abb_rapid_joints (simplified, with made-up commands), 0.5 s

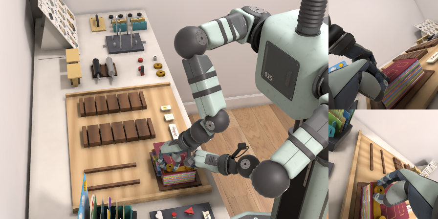R joints 105 -14 42 102 73 4 77, 425 -89 85, 0 0 -100, 57 -82 0, 18, tips 13 24 104, 20 53 105, 5 55 105, -8 36 47. L joints 66 10 29 108 -72 39 -105, 343 -89 71, 20 -63 -75, -74 41 -53, 0, tips 18 -37 68, 14 -43 105, 5 -36 63, -8 -34 56. Torso joints 814. Base. Camera 905 812 1087, -36 -71 -60, -89 45 1
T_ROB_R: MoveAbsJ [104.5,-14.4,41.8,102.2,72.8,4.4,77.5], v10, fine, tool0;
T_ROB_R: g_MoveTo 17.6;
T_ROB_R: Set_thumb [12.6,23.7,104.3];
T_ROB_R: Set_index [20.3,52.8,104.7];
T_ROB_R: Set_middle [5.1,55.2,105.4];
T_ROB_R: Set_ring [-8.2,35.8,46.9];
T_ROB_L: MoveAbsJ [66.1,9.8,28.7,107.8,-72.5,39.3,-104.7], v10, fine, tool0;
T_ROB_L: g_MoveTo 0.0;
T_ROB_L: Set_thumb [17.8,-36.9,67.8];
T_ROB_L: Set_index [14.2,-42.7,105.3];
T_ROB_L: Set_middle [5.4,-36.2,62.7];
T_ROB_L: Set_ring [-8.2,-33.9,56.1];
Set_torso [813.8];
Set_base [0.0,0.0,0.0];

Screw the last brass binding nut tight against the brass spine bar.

T_ROB_R: MoveAbsJ [102.3,-19.0,38.4,84.0,74.1,-23.3,94.0], v150, fine, tool0;
T_ROB_R: g_MoveTo 16.5;
T_ROB_R: Set_thumb [12.5,23.6,104.2];
T_ROB_R: Set_index [20.3,53.5,104.6];
T_ROB_R: Set_middle [5.2,55.6,105.8];
T_ROB_R: Set_ring [-8.2,35.1,47.6];
T_ROB_L: MoveAbsJ [66.0,9.8,28.7,107.7,-72.5,39.3,-104.8], v10, fine, tool0;
T_ROB_L: Set_thumb [18.6,-37.0,68.2];
T_ROB_L: Set_index [14.1,-46.4,105.2];
T_ROB_L: Set_middle [5.4,-36.1,63.2];
T_ROB_L: Set_ring [-8.0,-34.1,55.6];
